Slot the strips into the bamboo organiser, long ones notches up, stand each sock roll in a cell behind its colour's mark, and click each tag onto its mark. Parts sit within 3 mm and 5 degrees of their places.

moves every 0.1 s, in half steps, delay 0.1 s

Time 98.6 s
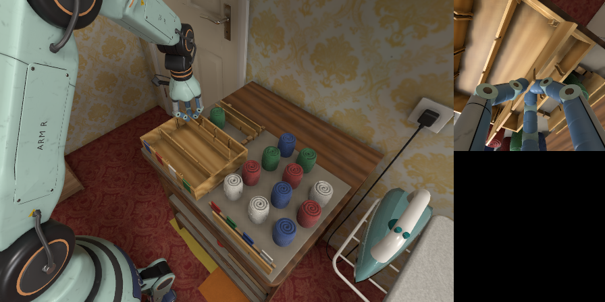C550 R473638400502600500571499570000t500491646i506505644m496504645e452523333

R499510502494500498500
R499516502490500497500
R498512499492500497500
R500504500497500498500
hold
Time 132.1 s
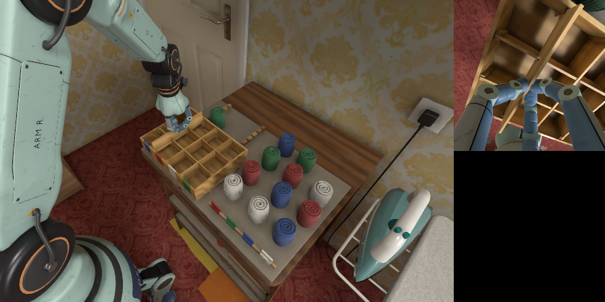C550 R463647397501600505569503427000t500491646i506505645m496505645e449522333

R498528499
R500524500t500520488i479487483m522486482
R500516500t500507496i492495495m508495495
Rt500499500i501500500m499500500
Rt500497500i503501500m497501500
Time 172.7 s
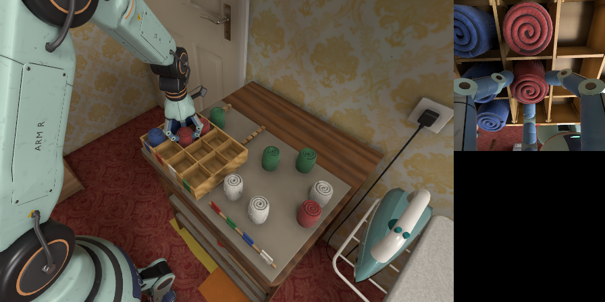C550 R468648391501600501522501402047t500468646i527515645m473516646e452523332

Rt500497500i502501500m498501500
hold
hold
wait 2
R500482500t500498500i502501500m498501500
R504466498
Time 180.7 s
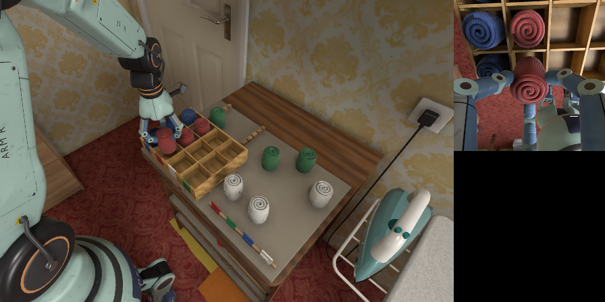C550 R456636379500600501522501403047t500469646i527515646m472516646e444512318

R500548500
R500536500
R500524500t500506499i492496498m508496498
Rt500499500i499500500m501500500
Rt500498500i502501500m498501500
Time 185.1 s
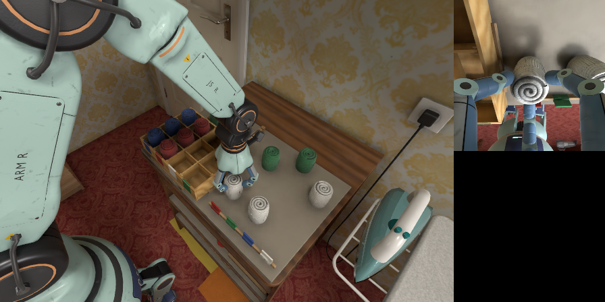C550 R508647346501600501522501403046t500469646i527516646m473516645e466517311

R498422513i480489492m520488492
R490420530t500515495i481489492m519489492
R483424550
R479442569t500514495i482489492
R475462581i482490493m518490493
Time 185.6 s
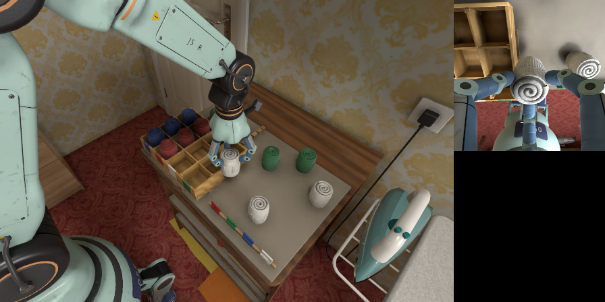C550 R505627355501600501522501403047t500469646i527516646m473516646e456511306

R473482590
R471496593
R470506590
R472514584
R477526575
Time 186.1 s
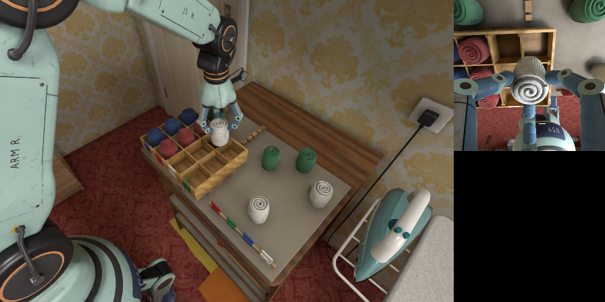C550 R497624379501600500522500402047t500469646i527516646m473516646e456515316

R480536560
R487540538
R496534515
R500518503
hold
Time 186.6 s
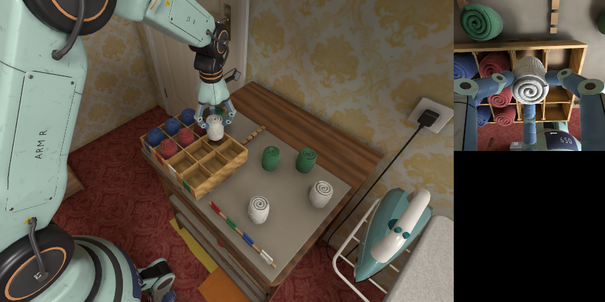C550 R493633391501600500522500402047t500469646i527516646m473516646e458522327

R498500499
hold
R500504500
R500520500
R500538500
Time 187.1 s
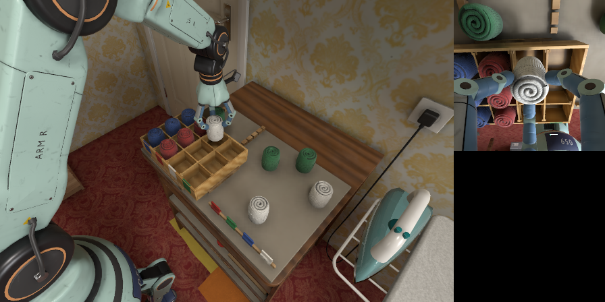C550 R493634391501600501522501402047t500469646i527516646m473516646e459522327

R500550500
R502554501
R500546500
R500532500t500510497i487492495m513492495
R500516500t500503499i495497499m505497499
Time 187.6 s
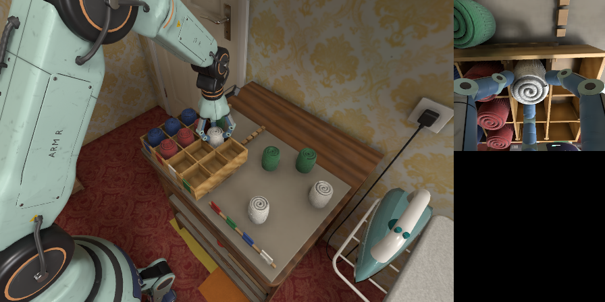C550 R493647391501600501522501403047t500469646i527516646m472516646e462527332

Rt500499500i501501500m499501500
Rt500497500i503502500m497502500
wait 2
Rt500499500i501501500
Rt500498500i501501500
hold
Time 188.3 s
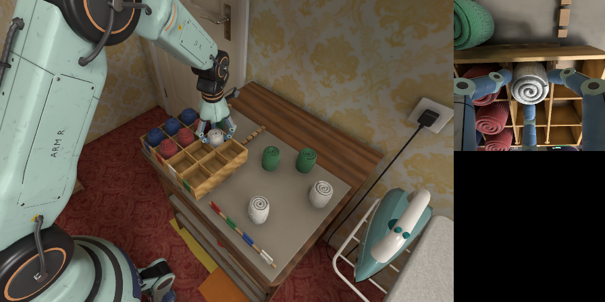C550 R493648391501600501522501403056t500464646i531518646m469518646e462528333

Rm499500501
hold
R500498500t500497501i503501501m497501501
R500484500
R501468498i502501500
R506460485
R517460468
R529472444
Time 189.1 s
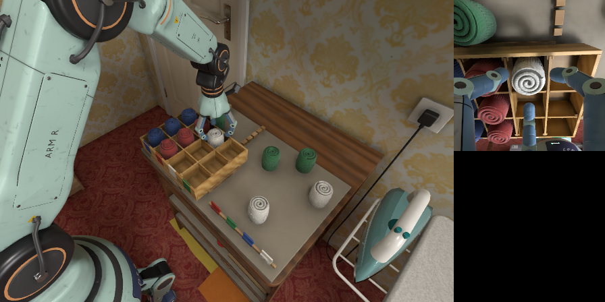C550 R494642389501600501522501402062t500461647i533519647m466519647e461525330

R537482423
R543490412
R544494411
R544498411
R545500409
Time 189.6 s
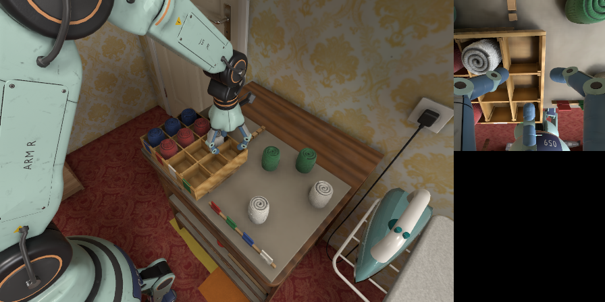C550 R504638369501600501522501402062t500461647i534519646m466519647e462518317

R545500409
R544500413
R544502413
R543506415
R539510421
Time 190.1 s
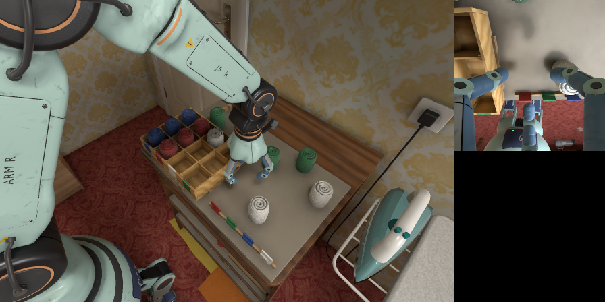C550 R517638344500600501522501403062t500461647i534519646m466519647e465515307

R534514431
R525520454
R514524475
R504516491
R501504498498500499500
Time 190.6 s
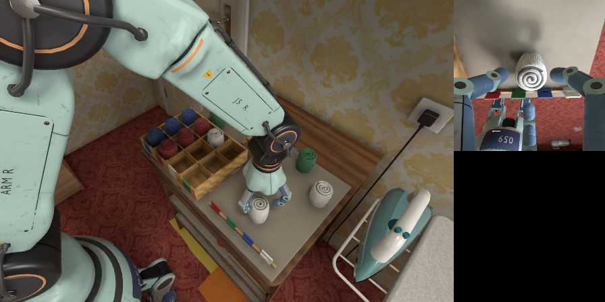C550 R525643328500600501522501403062t500461647i534519646m466519647e470517303

hold
hold
R500514503
R500528503t500506499i496498500m505498499
R500530500
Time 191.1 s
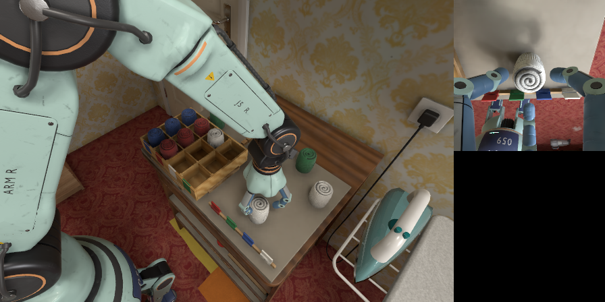C550 R525644328501600500522500403062t500461647i534519646m466519647e471517304

R500524500t500505500i496498500m505498500
R498516499t500504500i496498500m504498500
Ri496497499m504498499
Rt500511496i485491494m515491494
Rt500520492i476486488m525485488
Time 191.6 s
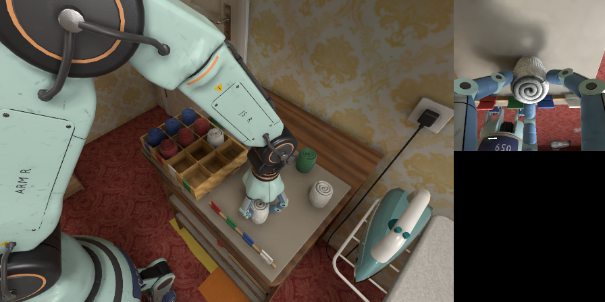C550 R525649328501600500522500403049t500468647i528516646m472517646e474520305

R500498500i477487490m523486490
R500480500t500517494i479488492m521487491
R499460502t500516494i481489492m520488491
R495434506t500515495m519488492
R488414516t500514495i483490493m518489492
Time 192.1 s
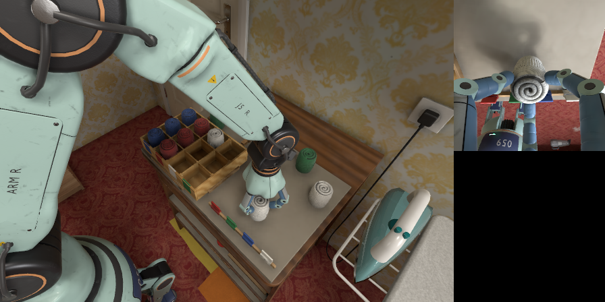C550 R525643328501600500522500403046t500469646i527515646m473516646e471518304

R471412533i483491493m517489493
R456428549i484491493
R444450565t500513495
R435472574t500513496i484491494
R430488580
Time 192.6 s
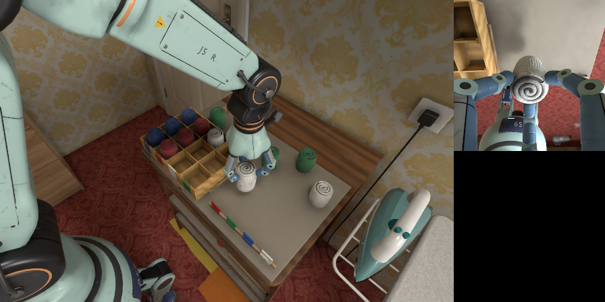C550 R514624341502600500522500403046t500469646i527515646m473516646e456510301

R429498582
R429502582
R429502582i485492494m516490494
R431506579
R433512577
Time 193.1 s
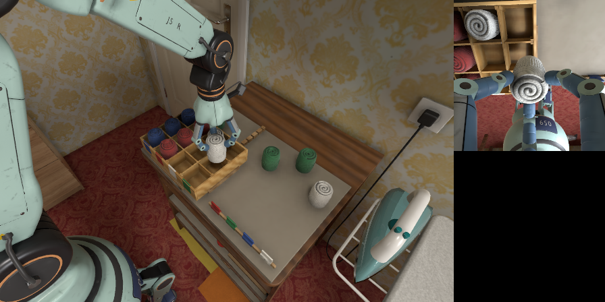C550 R494623363502600500522500403047t500469646i527515646m473516646e451510306

R441524569t500513496m516490494
R450538557t500512496i486492495
R468542536m515490494
R485538516i487492495
R498522503
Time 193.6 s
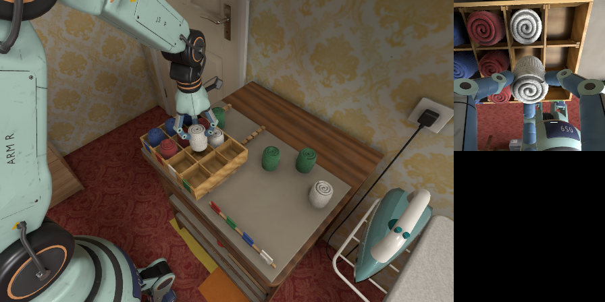C550 R481632378501600500522500402047t500469646i526516646m472516646e451514316

R500508500
hold
hold
R500518500
R500538500
R500552500
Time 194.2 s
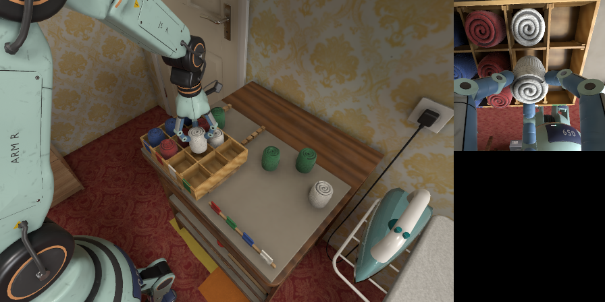C550 R481635378501600501522500403047t500469646i527516646m472515646e452515319

R500554500
R500546500
R500530500t500509497i490494496m512493496
R500516497t500503499i497498499m504498499
Rt500499500i501501500m499500500
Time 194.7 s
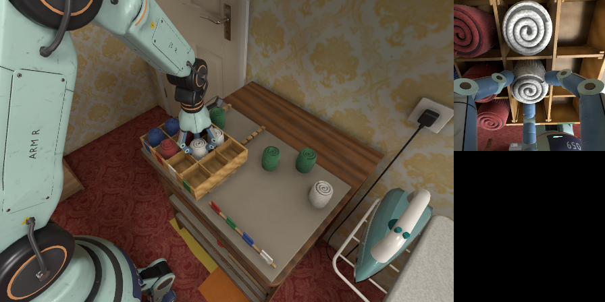C550 R481647379501600501522500403047t500469646i527516646m472516646e456520325

R500500500t500497500i502502500m497501500
Rt500497500i502502500m497501500
Rm498501500
Ri502501500
Rt500499500m499501500
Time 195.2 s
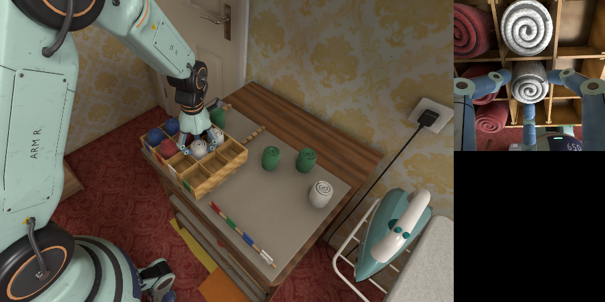C550 R481648378501600501522501403055t500464646i530518646m469517646e456520326

Ri502500500
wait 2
R500482500t500497500i502502500m498502500
R503466500
R516460492
R536462485
R562472474
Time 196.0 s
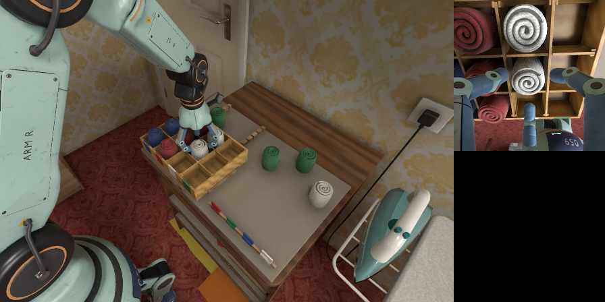C550 R482642378501600501522501403061t500461646i533520646m467519646e455518322

R583484465
R594492460
R595498459
R595500459
R597500457
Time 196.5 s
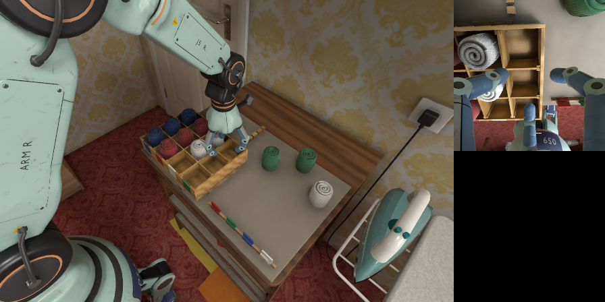C550 R504638368500600501522501402062t500461646i533520646m467520646e462518317

R595500459
R595500459
R595500459
R594500460
R593502459
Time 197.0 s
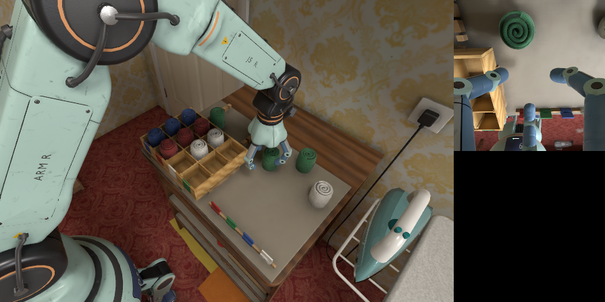C550 R531638356500600501522500403062t500461646i533520646m467520646e474524315

R593502459
R593502459
R591504461
R587510463
R577516467
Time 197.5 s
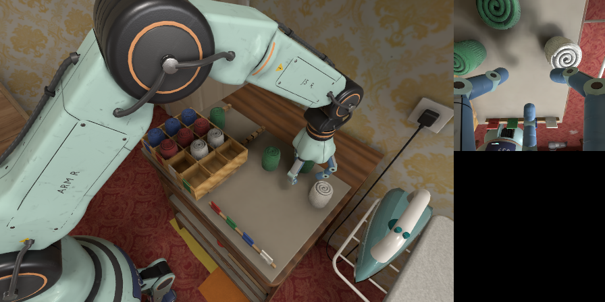C550 R557638345500600500522500403062t500461646i533520646m467520646e488534312

R551520478
R526522489
R511516496
hold
hold
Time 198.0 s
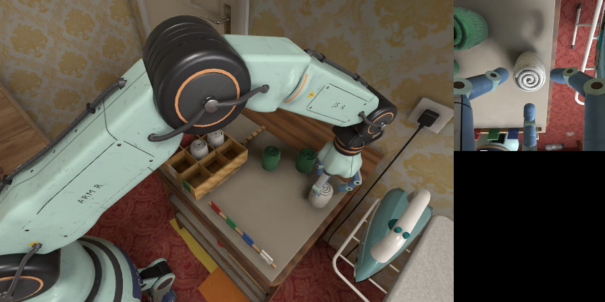C550 R569643340500600500522500403062t500461646i533520646m467520646e496543311

hold
R499514502
R499528502t500504500i497498500m504498500
R500532500
R500524500t500504500m504498500
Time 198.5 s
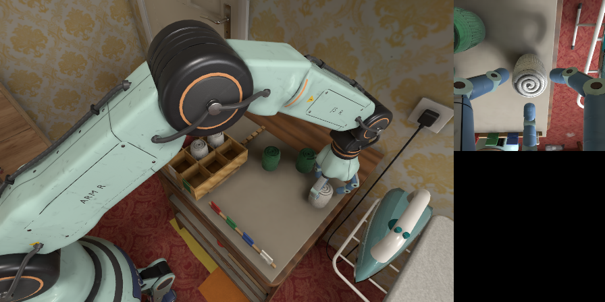C550 R569647340501600500522500402058t500463646i532519646m468519646e497544311

R500514500t500504500i497498500m503498500
Rt500504501i497498501m503498501
Ri497498501
Rt500508497i490494496m511493496
R500498500t500517493i479487490m522487489
R500482500i480488491m521487490
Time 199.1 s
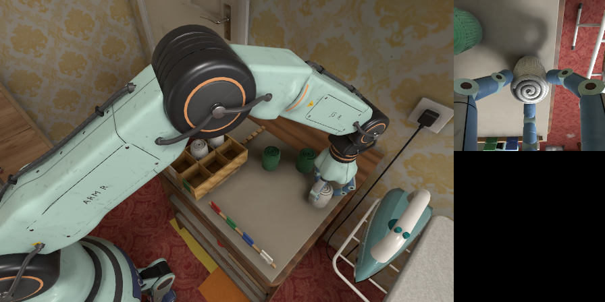C550 R569649340501600500522500403049t500468647i528517647m472517647e497545312

R498460499t500514495i483490493m518490492
R492432501m517490493
R481414506t500513495
R456412512i484491493m516490493
R432424517i484491494
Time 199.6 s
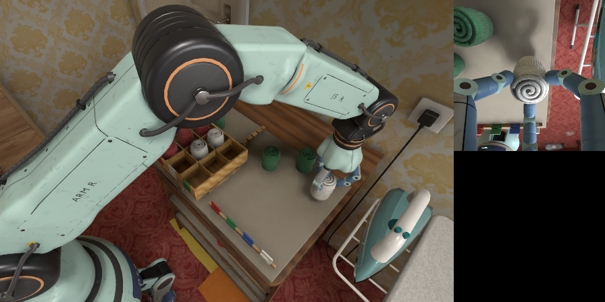C550 R567636341501600500522500402047t500468646i527516646m473516646e493538310

R413448523t500514495i483490493m517490493
R402470527t500515495i482490492m518489492
R397488528
R395498527
R395500527
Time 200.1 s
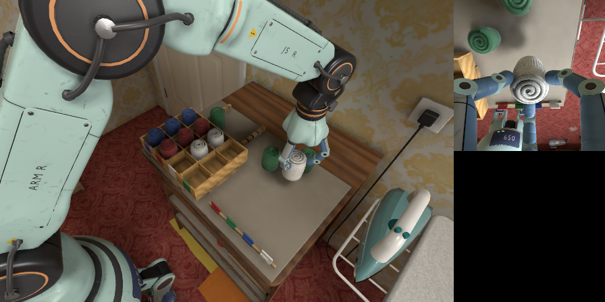C550 R546623346502600500522500402047t500468646i527516646m473516646e474522309

R394500528
R395500527
R395500527
R395500527
R395500527
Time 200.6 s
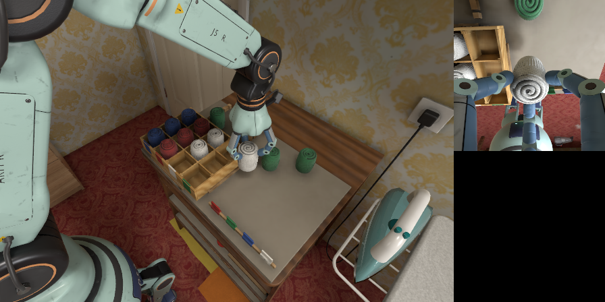C550 R514623354502600500522500403047t500468646i527516646m473515646e458512307

R394500528
R397500528
R401504526
R401510526
R412524524
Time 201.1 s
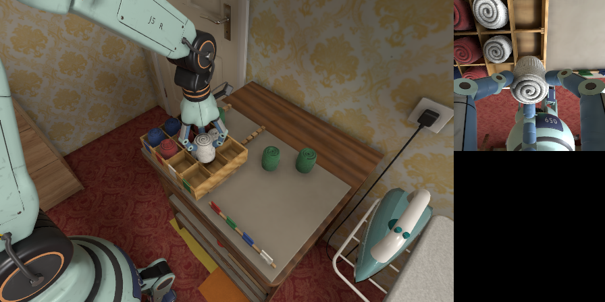C550 R485624362502600500522500402047t500468646i527516646m473515646e447508304

R426536519
R453540513
R481536506
R496522502
hold
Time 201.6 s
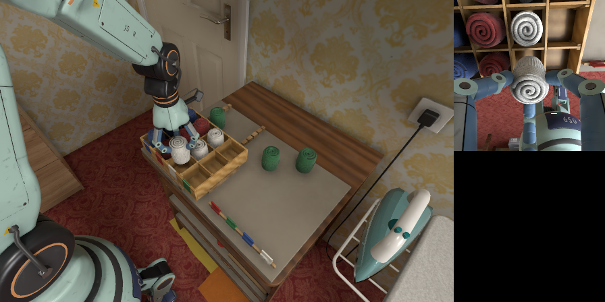C550 R469633366501600500522500402047t500468646i527516646m473515646e446509308

R500500500
hold
R500502500
R500520500
R500538500
R500550500
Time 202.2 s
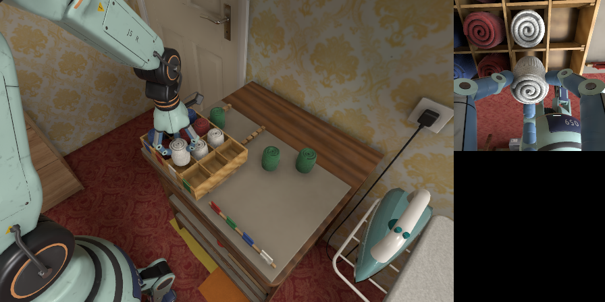C550 R469635366501600501522501403047t500468646i527516646m473515646e447510310

R500554500
R498546499i483489493m519490492
R498532499t500511496i487491495m515492494
R500516500t500504499i495497499m505497499
R500504500t500499500i500501500m499500500
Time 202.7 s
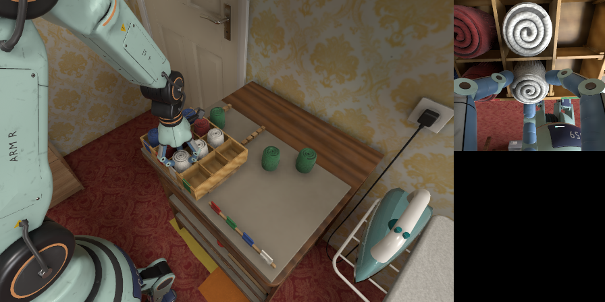C550 R469648366501600501522500403047t500468646i528516646m473516646e451514319

Rt500497500i502502500m497501500
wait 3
Rt500499500i501501500m498501500
Ri502501500
Rt500499501
Rt500499501i501500501m499501501
R500498500t500497501i503501501m498502501
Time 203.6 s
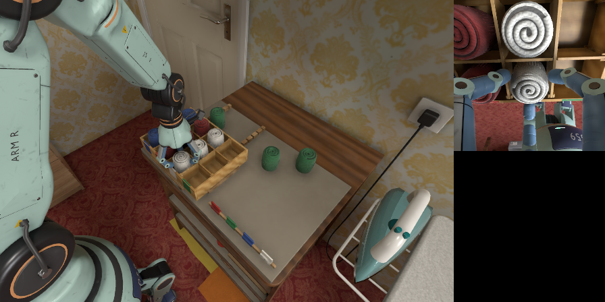C550 R469648366501600501522501403056t500464646i531518646m469518646e451515319

R500482500
R502466501t500498500m498501500
R507460500
R519464502
R546474505
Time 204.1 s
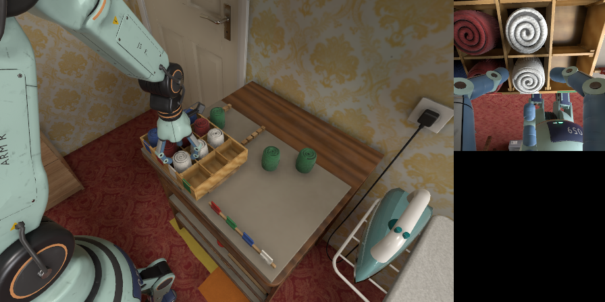C550 R470641366501600501522501403062t500461647i534519647m466520647e449512315

R574484508
R596490509
R600496510
R603498509
R606500509
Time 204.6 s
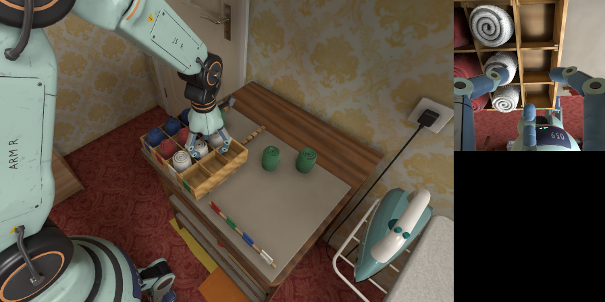C550 R490638368500600501522501402062t500461647i534519647m466520647e456515315

R606502509
R604502510
R600502510
R598504508
R594508508
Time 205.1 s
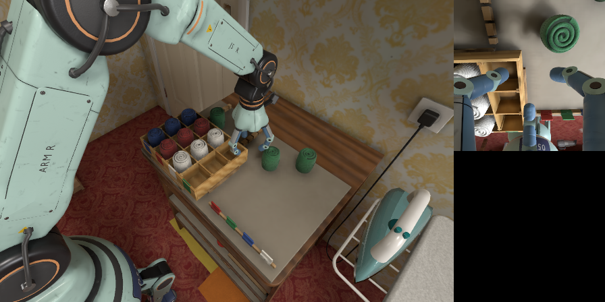C550 R521638371500600500522500403062t500461647i534519647m466520647e469524320

R584514508
R556522505
R529526501
R510516503
hold
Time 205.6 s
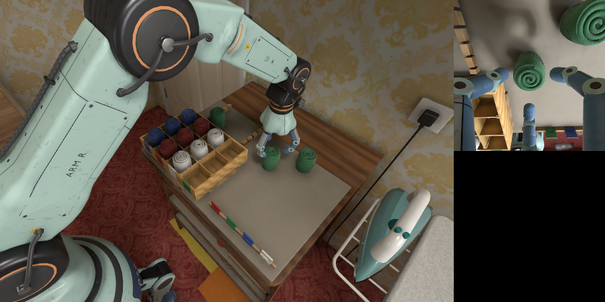C550 R537643372500600500522500402062t500461647i534519647m466520647e480534324

hold
hold
R498514499
R498528499t500506500i495497500m505497500
R500532500
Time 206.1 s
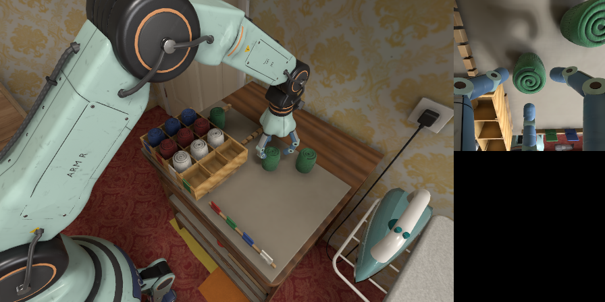C550 R537645372501600500522500403062t500461647i534519647m466520647e481535325

R500526500t500506500i495497500
R500514500t500502499i498499499
Rt500507498i491495497m509495497
R500502500t500513496i483491494m516491494
Rt500518494i478487491m521488491
R500498500i479488491m519489492
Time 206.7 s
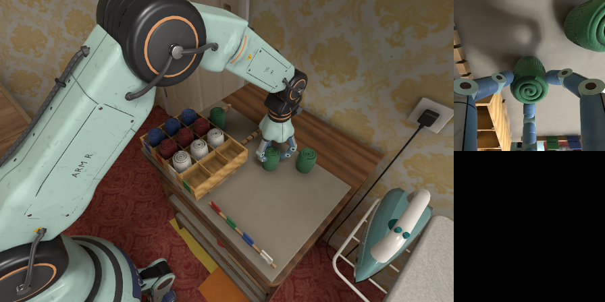C550 R537650372501600500522500403047t500469646i528516646m473516646e482537326

R500486500t500515495i482489493m518490493
R500468500t500513496i484490494m516491494
R496444502t500512496i485490494m514492494
R490424503t500511496i486491495m513493495
R476416505t500510497i487491495m512493496
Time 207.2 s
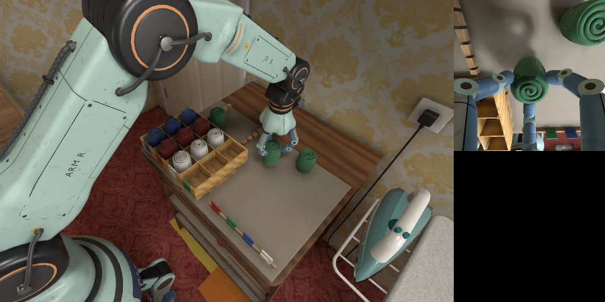C550 R537643372501600500522500402047t500469646i527516646m473516646e480534324

R460420507
R440440510
R423462513
R415486517t500510497i488492496m511494496
R415506517
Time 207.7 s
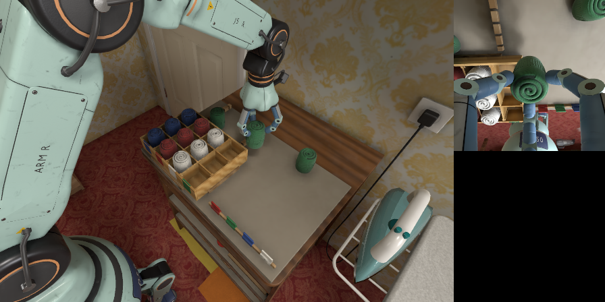C550 R521624375502600501522500403047t500469646i528516646m473516646e468522319

R426524512
R444538508
R466540505
R486534502
R497518500
